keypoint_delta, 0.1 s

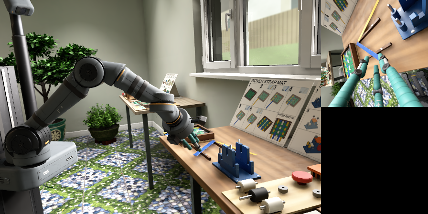R 113 331 935, 40 71 58, 51 35 -78, 34. Base. Camera 384, -1 17 98, 100 8 0

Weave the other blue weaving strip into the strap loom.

R501503501 B500500500
